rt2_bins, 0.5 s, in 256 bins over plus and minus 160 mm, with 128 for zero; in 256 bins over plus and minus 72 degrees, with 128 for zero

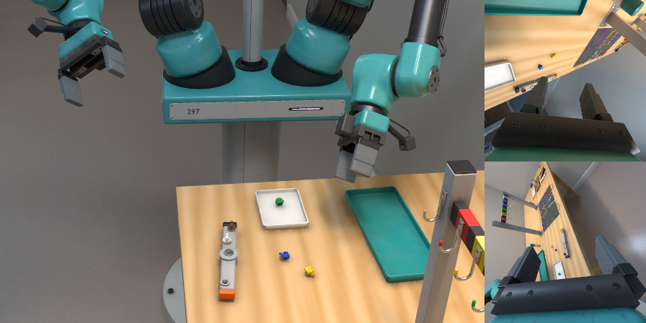R 578 -347 278, 85 21 -47, -15 -77 -62, 94. L 697 113 152, 68 -33 -65, 73 20 66, 56. Camera 1777 -190 868, -84 8 -54, 8 100 2

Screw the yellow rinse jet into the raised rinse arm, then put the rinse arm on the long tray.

0 128 128 128 128 128 128 0 142 77 109 169 127 91 103
